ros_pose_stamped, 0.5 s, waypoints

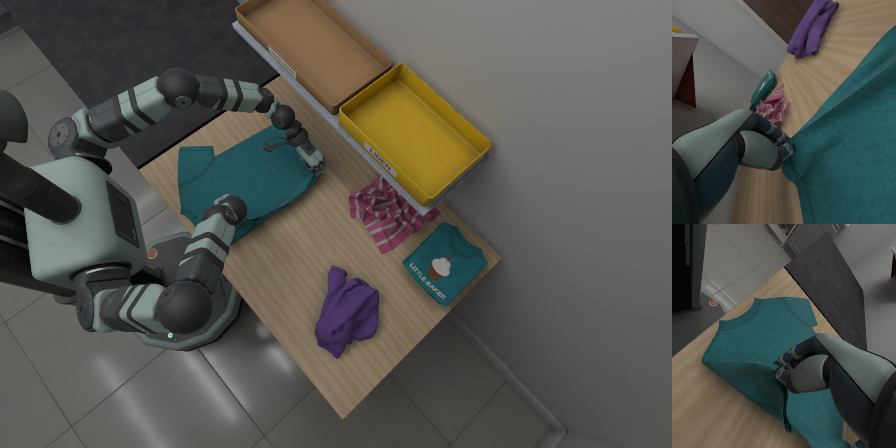R 360 -40 922, 4 -18 -98, -24 95 -18, 0, tips 12 41 101, 18 49 106, 2 46 105, -10 40 102. L 643 52 869, 11 -16 -98, -47 86 -20, 0, tips 14 -41 100, 14 -52 105, 4 -48 104, -10 -45 102. Base. Camera 464 -465 1963, 16 29 -95, 94 -34 6
right_pose: {position: {x: 0.3603, y: -0.0396, z: 0.9216}, orientation: {x: -0.122, y: 0.988, z: -0.092, w: 0.008}}
right_gripper: {position: 0.0000}
right_thumb: {thumb_x: 0.0117, thumb_y: 0.0411, thumb_z: 0.1013}
right_index: {index_x: 0.0180, index_y: 0.0486, index_z: 0.1064}
right_middle: {middle_x: 0.0025, middle_y: 0.0461, middle_z: 0.1052}
right_ring: {ring_x: -0.0101, ring_y: 0.0403, ring_z: 0.1024}
left_pose: {position: {x: 0.6434, y: 0.0519, z: 0.8687}, orientation: {x: -0.246, y: 0.964, z: -0.093, w: 0.035}}
left_gripper: {position: 0.0000}
left_thumb: {thumb_x: 0.0141, thumb_y: -0.0415, thumb_z: 0.1004}
left_index: {index_x: 0.0139, index_y: -0.0517, index_z: 0.1051}
left_middle: {middle_x: 0.0037, middle_y: -0.0479, middle_z: 0.1039}
left_ring: {ring_x: -0.0101, ring_y: -0.0452, ring_z: 0.1020}
base: {forward: 0.0000, left: 0.0000, turn_left: 0.000}

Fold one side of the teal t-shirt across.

right_pose: {position: {x: 0.3450, y: 0.0149, z: 0.9071}, orientation: {x: -0.127, y: 0.983, z: -0.131, w: 0.013}}
right_thumb: {thumb_x: 0.0166, thumb_y: 0.0613, thumb_z: 0.0895}
right_index: {index_x: 0.0165, index_y: 0.0273, index_z: 0.0962}
right_middle: {middle_x: 0.0039, middle_y: 0.0369, middle_z: 0.1007}
right_ring: {ring_x: -0.0102, ring_y: 0.0402, ring_z: 0.1024}
left_pose: {position: {x: 0.6400, y: 0.0648, z: 0.8649}, orientation: {x: -0.231, y: 0.964, z: -0.122, w: 0.040}}
left_thumb: {thumb_x: 0.0166, thumb_y: -0.0582, thumb_z: 0.0911}
left_index: {index_x: 0.0163, index_y: -0.0331, index_z: 0.0975}
left_middle: {middle_x: 0.0039, middle_y: -0.0420, middle_z: 0.1010}
left_ring: {ring_x: -0.0101, ring_y: -0.0452, ring_z: 0.1021}
